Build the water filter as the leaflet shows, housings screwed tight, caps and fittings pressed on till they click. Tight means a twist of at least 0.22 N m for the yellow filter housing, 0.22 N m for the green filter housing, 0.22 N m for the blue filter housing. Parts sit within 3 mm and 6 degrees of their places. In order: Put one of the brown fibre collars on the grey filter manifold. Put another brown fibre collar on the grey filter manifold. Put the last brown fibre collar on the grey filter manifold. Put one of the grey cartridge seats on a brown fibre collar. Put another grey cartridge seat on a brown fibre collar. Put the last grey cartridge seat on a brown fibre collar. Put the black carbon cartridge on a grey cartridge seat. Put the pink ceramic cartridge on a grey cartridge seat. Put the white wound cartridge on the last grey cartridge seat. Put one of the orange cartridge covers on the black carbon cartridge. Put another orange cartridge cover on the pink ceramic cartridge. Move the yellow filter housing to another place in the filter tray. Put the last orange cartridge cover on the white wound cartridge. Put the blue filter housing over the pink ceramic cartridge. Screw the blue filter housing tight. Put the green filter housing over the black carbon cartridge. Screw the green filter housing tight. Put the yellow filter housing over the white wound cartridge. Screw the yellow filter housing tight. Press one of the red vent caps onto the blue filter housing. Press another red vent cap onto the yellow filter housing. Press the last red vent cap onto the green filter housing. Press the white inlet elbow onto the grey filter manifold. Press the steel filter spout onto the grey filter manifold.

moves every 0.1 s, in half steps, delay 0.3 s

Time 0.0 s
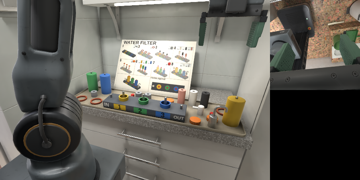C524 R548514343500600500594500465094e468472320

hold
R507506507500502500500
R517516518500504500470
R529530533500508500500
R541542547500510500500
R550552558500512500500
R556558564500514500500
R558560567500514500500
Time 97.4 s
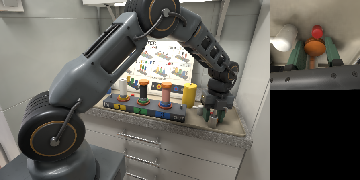C524 R569589375500600500600500491040e505497342

hold
R500480500
R500458500
R500430500
R498412501
R492396503
R478394507
R453408516
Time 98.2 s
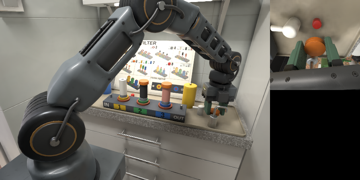C524 R569576375500600500600500491040e501492340

R427428527
R405454534
R394474536
R391486538
R391488538
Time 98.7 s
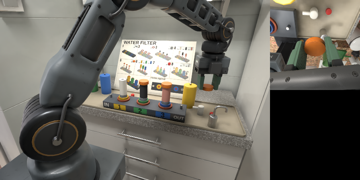C524 R558556379500600500600500491040e490484337

R391490538
R390490536
R391490538
R389488539
R389488539
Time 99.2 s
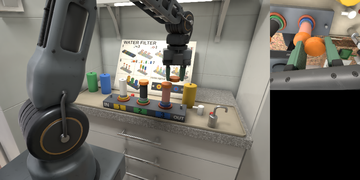C524 R529552389500600500600500491040e473475334

R391488538
R391490538
R394492539
R405500534
R424512526
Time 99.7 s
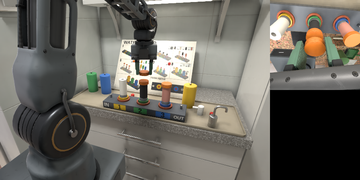C524 R501548398500600500600500491040e461472329

R452524517
R474528512
R492520505
hold
hold
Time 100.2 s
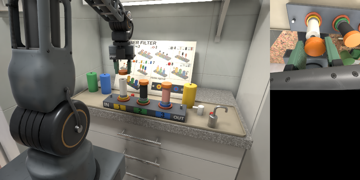C524 R481551405500600500600500491040e457472330

hold
R500506500
R500512500
R500516500501500502500
R500514500
R502514499
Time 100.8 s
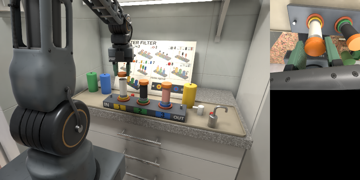C524 R481553405500600500600500491040e457472330

R502514499
R500514500
R500512500
R500508500
hold
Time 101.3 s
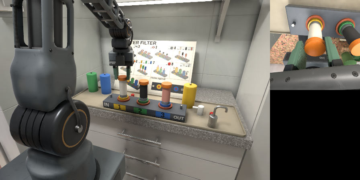C524 R481557405499600500600501491040e458472332

hold
R500502500500500500510
R500502500500500500508
hold
hold
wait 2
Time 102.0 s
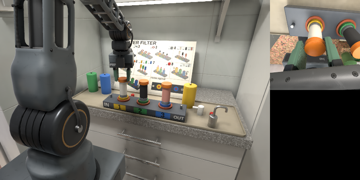C524 R481558405499600500600501491040e458472332

R500488500
R499468503
R490458514500486500520
R475460535500460500500
R461478557500436500500
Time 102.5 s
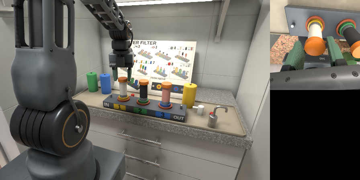C524 R481557405499600500600501491048e458472332

R451502571500422500500
R447518576502416499500
R445522580502414499500
R445522577500414500500
R446524578500414500500
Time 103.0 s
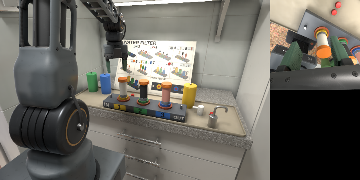C524 R472551418499600500592501538065e457474338

R450524573503420501500
R455522563503430501500
R466520546501446502500
R479520533500464500500
R489516519500480500500
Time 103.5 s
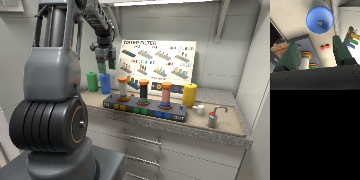C524 R458557437500600500541500591068e455481355

hold
R498500501503498501500
hold
hold
R500516500
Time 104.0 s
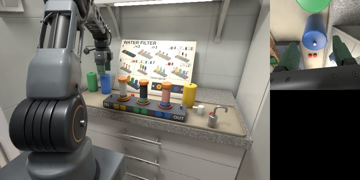C524 R454561443500600500518500598068e453486363

R499532498
R499544498
R500542500
R500536500
R500526500500500500497
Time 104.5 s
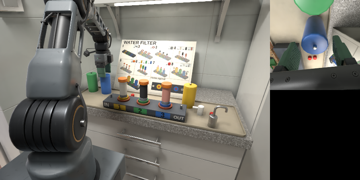C524 R454565443499600501518499598068e453487363

R500514500
R500506500
hold
R500500500500500500497
hold
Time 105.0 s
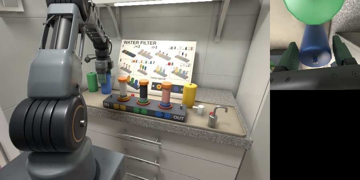C524 R454572443499600501518500598066e453489366

R500500500500500500497
hold
R500500500500500500497
hold
R500500500500500500497
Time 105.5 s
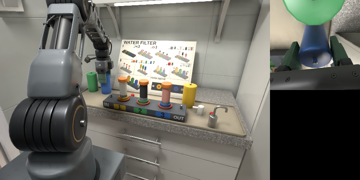C524 R454572443499600501518500598059e453489366

hold
R500496500500500500497
R500480500
R500458500
R500432500
R502412499
R507400496500498500500
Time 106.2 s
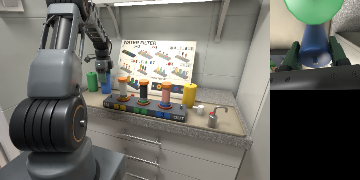C524 R454570443499600501518500598055e453488364

R516396487500494500500
R536408471498488501500
R557426455498484501500
R575452443500480500500
R584472435499476498500
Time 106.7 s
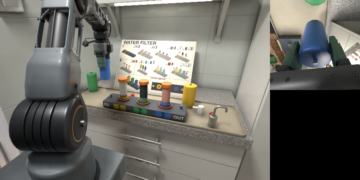C524 R455549442500600501516499599055e453484359

R589484432499474498500
R589488432500474500500
R589490432500474500500
R589488432499474498500
R589488432499474498500
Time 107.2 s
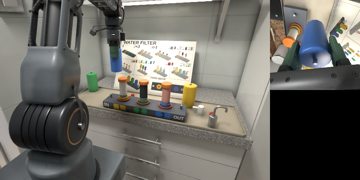C524 R474537428499600500497500600055e458477345

R589490432500474500500
R589490432500474500500
R590488433499474498500
R590488433499474498500
R588492433499476498500
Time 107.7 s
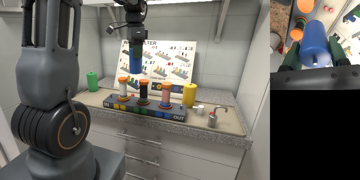C524 R499534408499600501471499596055e462473333

R577502442499478498500
R561512455499482498500
R539522472500488500500
R521524484
R507516496
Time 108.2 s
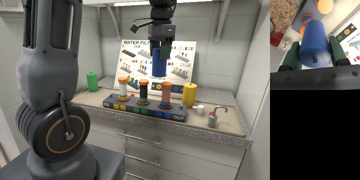C524 R519532393499600500453499588055e465473329

R502506499499500498500
R500500500
hold
R501500502
R500506500
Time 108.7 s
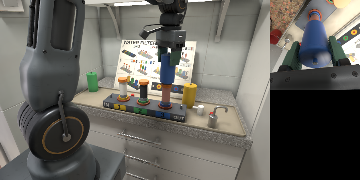C524 R525536389499600500448499585055e467473330

R500512500
R500514500
R500518500
R500530500
R500544500
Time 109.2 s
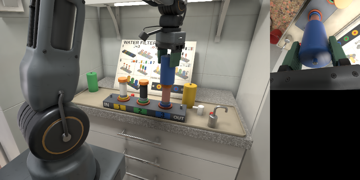C524 R525538389500600500448500585055e467473330

R500556500
R500562500
R500560500
R500550500
R499536498
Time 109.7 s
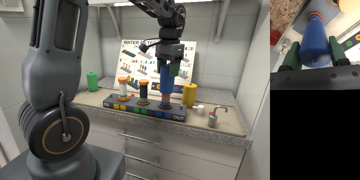C524 R525549389500600500448500585055e468474331

R500524500
R500516500
R500510500
R500506500
hold
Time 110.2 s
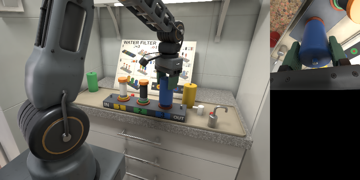C524 R525560389500600500448500585055e471475334

hold
R498506501500548500500
R498506501500598500500
R500506500500624500500
R500506500500626500500
R500506500500626500500
R500506500500624500500
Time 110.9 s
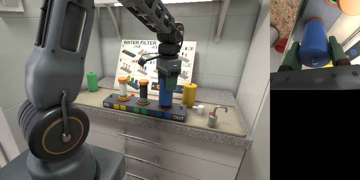C524 R525560389500600500489500599055e471475334

R500506500500624500500
R500506500500626500500
R500506500500626500500
R500506500500626500500
R500506500500626500500
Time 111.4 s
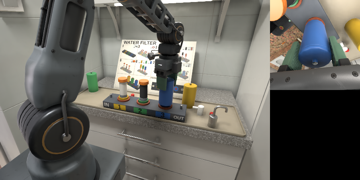C524 R525560389500600500585500553055e471475334

R500506500500624500500
R498506501500624500500
R498506501500626500500
R498506501500626500500
R498506501500626500500
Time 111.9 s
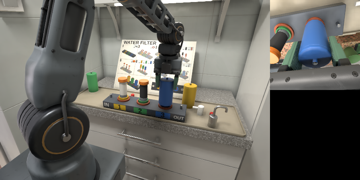C524 R525560389500600500585500447055e471475334

R498506501500624500500
R498506501500624500500
R498506501500626500500
R498506501500626500500
R498506501500626500500
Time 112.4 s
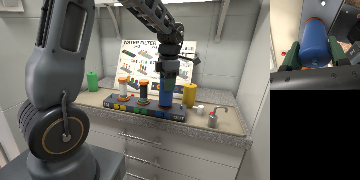C524 R525560389500600500500500400055e471475334

R498506501500626500500
R498506501500626500500
R498506501500624500500
R499506503500624500500
R499506503500618500510
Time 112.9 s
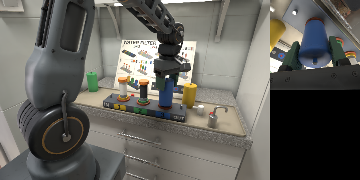C524 R525560389500600500406500467055e471475334

R499506503500576500500
R499506503500530500500
hold
hold
hold
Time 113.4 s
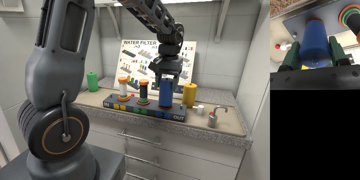C524 R525560389500600500415500552055e471475334

R500498500500492500500
R500500500500452500500
R500500500500406500500
R500500500500382500500
R500500500500378500500
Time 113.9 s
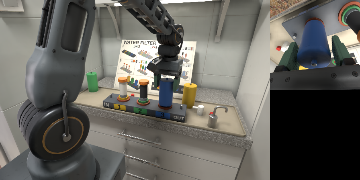C524 R525561389500600500412500548065e471475335

R502500499500376500500
R502500499500376500500
R500500500500376500500
R500500500500378500500
R500500500500378500500
